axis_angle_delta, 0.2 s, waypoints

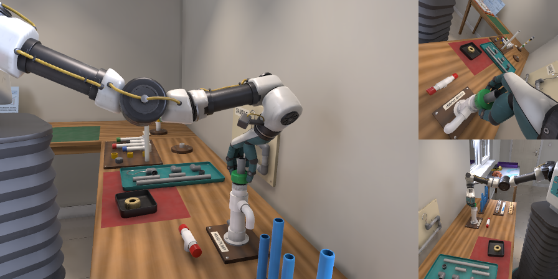R 517 -427 1009, -1 0 -100, 10 100 0, 44, tips 15 17 124, 22 77 125, 4 76 126, -13 70 121, -28 72 109. Base. Camera -86 -952 1313, 65 71 -26, 74 -67 3

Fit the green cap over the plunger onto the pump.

position: 0.0 0.0 -1.0; rotation: -0.05 -0.01 1.00 1.9; gripper: 2.9; thumb: 0.3 3.8 -1.2; index: -0.1 -2.3 -0.6; middle: 0.1 -1.4 -0.4; little: 0.0 0.0 0.0
base: 0.0 0.0 0.0
